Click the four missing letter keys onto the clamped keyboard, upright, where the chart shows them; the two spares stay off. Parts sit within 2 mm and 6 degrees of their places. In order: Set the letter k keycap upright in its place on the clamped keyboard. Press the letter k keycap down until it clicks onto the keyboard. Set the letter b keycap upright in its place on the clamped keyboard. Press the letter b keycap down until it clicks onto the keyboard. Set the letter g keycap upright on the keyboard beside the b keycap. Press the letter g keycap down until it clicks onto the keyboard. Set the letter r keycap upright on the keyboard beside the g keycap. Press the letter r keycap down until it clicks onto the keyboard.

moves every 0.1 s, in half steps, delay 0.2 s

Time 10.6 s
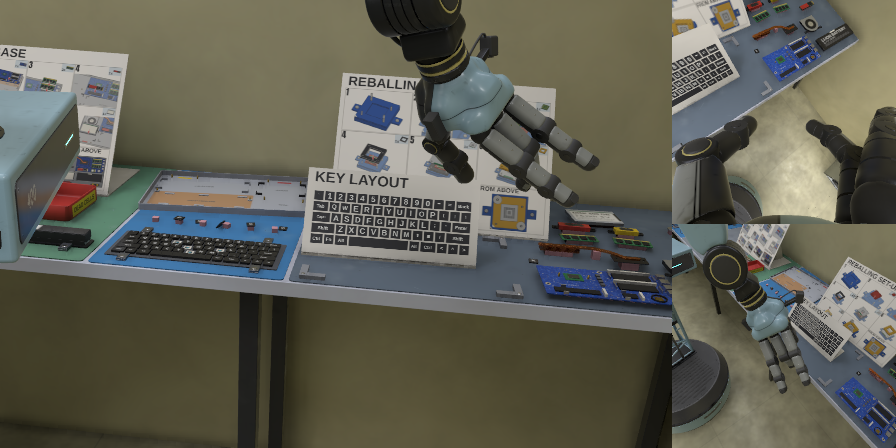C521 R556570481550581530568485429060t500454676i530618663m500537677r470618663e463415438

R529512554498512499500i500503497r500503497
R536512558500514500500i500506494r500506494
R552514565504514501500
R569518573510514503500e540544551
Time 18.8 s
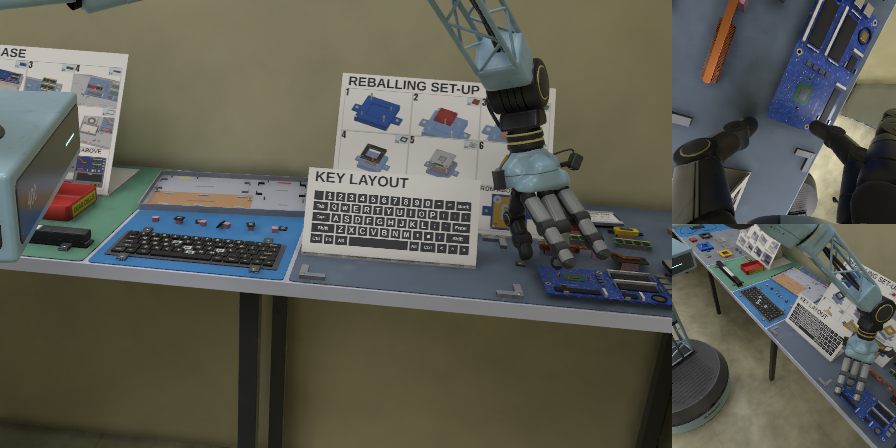C521 R593616530521596480525475406063t500455671i530625657m500542673r470625657e507487478

R494510517515530511500t500507493m500491495e527536469
R492510518515532513500m500490499e527542469
R494510517514532515500t500502499m500494499e527548469
R495506515514532515500t500503501m500495500e522542478
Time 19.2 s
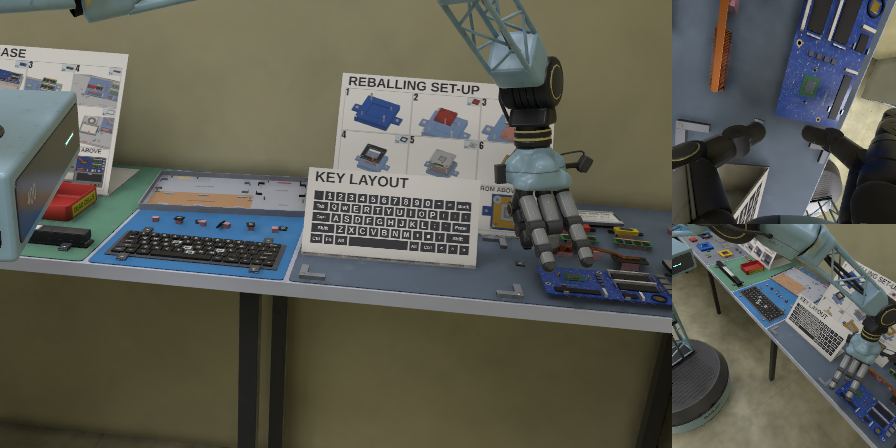C521 R591618534511599487506486401040t500467658i530625657m500530661r470625657e512494472

R494504517514532515500t500505502m500496500e518538478
R494502517510528514500t500506501e516542478
R494504511508524513500e517542480
R497502510507518511500t500504500e511532485
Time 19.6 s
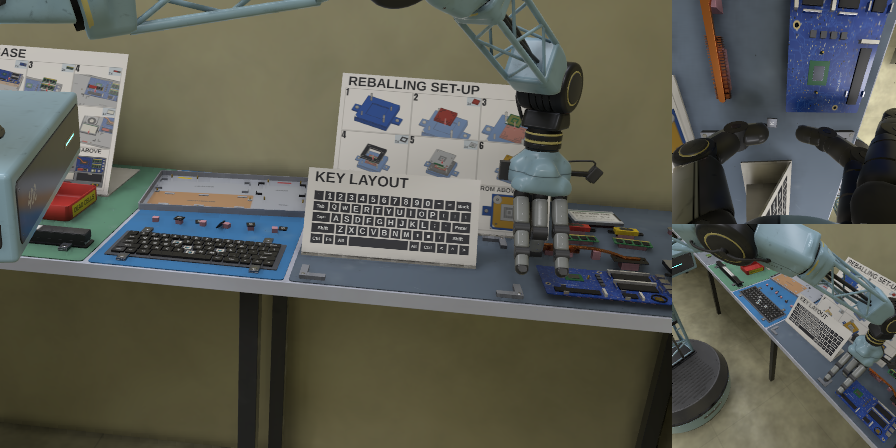C521 R589620538498600495483495402029t500471658i530625657m500523660r470625657e516503467

R498500508506514508500t500498500e507524492
Rt500501499i500499501m500495498r500499501e504514495
Rt500501500i500500499m500499500r500500499
R500498500500500500500t500501500m500499499
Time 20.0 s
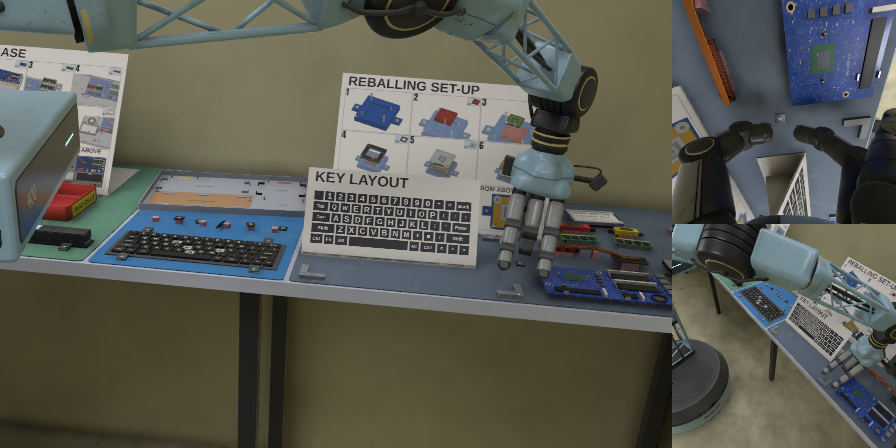C521 R589620540491600500470497405025t500474658i530625657m500522660r470625657e518508465

Rt500502501m500502501
Rt500502500i500505496r500505496
R500504500i500505496r500505496
R500508500500502500500t500501500
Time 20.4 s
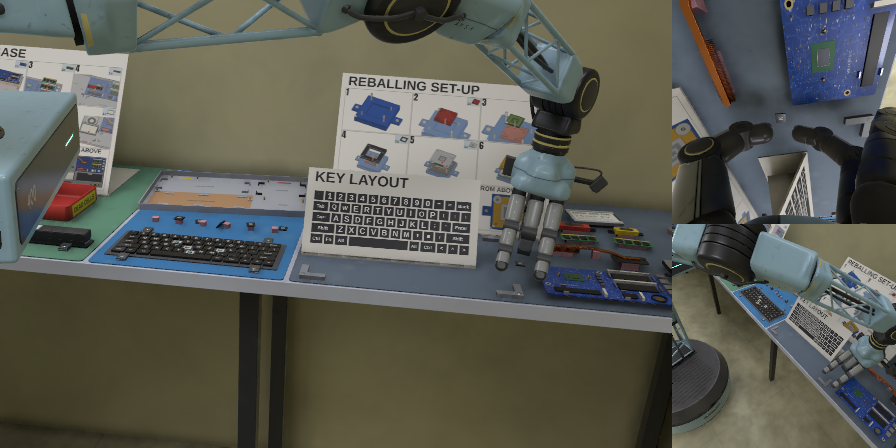C521 R589620540491600500470497405022t500475658i530620661m500520660r470620661e518508465

R500510500
R500510500500502500500
R500510500
R499512502500502500500
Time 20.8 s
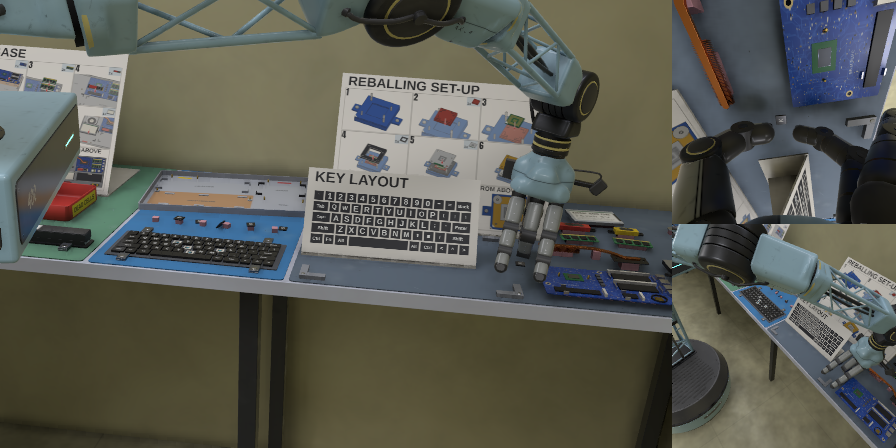C521 R589622540491600500469497405022t500476658i530625657m500521660r470625657e518509465

R499512502
R500510500
R500510500
R500510500
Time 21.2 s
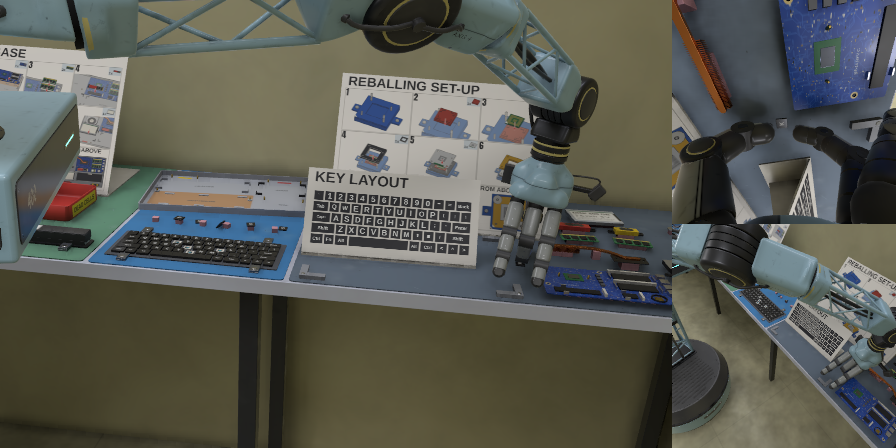C521 R589624541490600500468497405022t500476658i530625657m500521660r470625657e518512466

R500510500
R500508500501502498500
R500506500
R500504500500500500500
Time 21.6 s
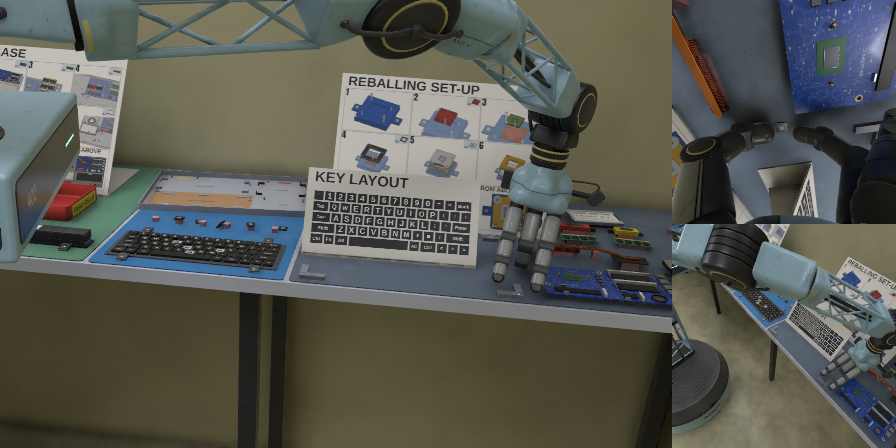C521 R589626541491600500468497405022t500476658i530625657m500521660r470625657e518513466

R500504500
R500506500
R500504500
R500498500
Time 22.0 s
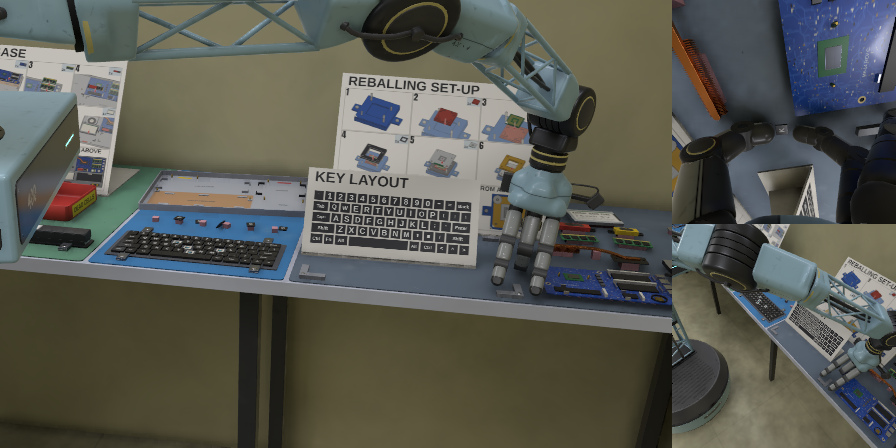C521 R589628541491600500468497405022t500476658i530625657m500521660r470625657e518514466

hold
hold
hold
hold
hold
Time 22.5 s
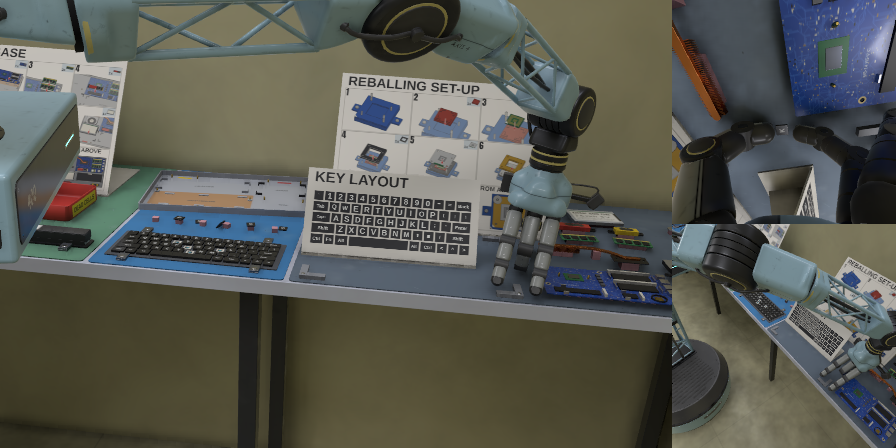C521 R589627541491600500468497405022t500476658i530625657m500521660r470625657e518513466

R498502499
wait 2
Rt500501500m500498500
Rt500505500m500495500
hold
Rm500495500
Rt500503500m500495500
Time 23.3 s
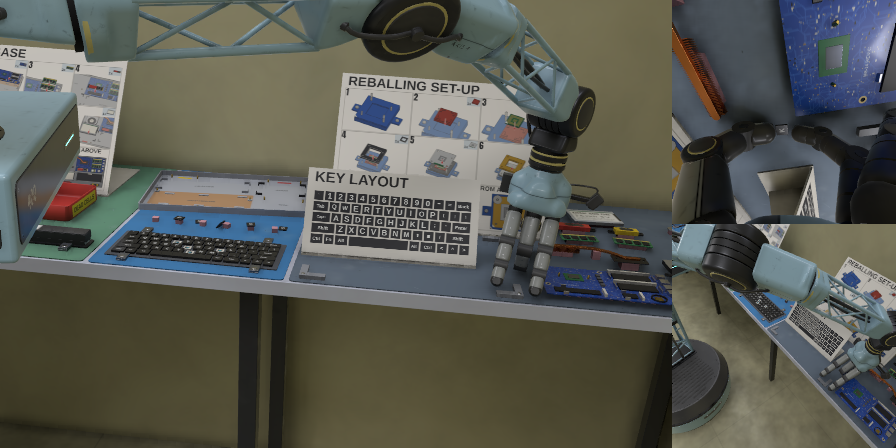C521 R589628541491600500468497405015t500479658i530625657m500518660r470625657e518513466

Rt500503500
Rt500503500m500498500
Rt500500499i500499500m500498499r500499500
Rt500501498i500497503m500495497r500497503
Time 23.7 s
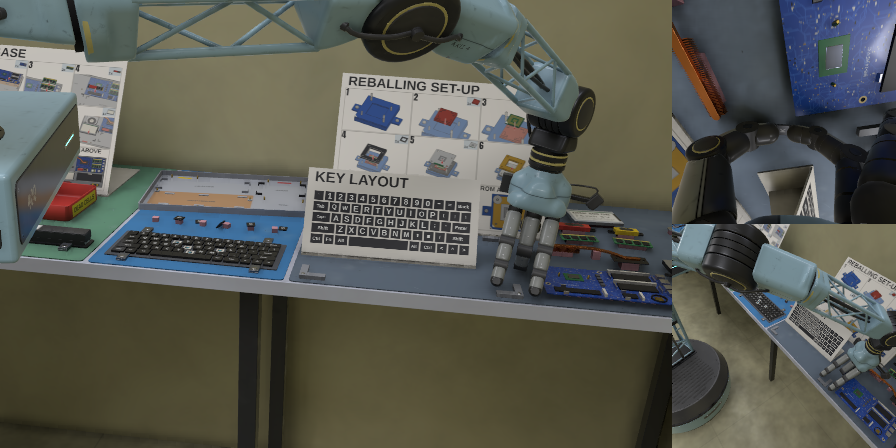C521 R589627541491600500468497405009t500482658i530624657m500514660r470624657e518513466

Ri500493506r500493506
Rt500503499i500493506m500494498r500493506
Rt500503499i500491507m500495498r500491507
Ri500493506r500494504
Rr500498502
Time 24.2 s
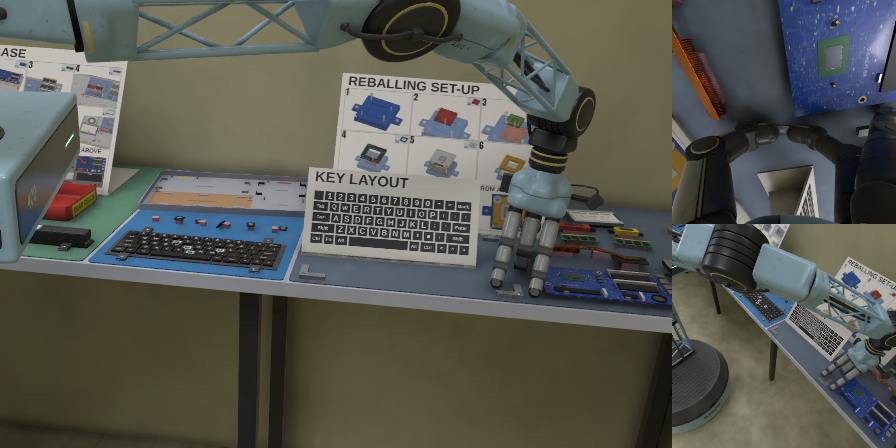C521 R589627540491600500468497405009t500481658i530618663m500513660r470614666e518513466

hold
R499500502i500495504r500501499
R500494500
R500486500r500498501
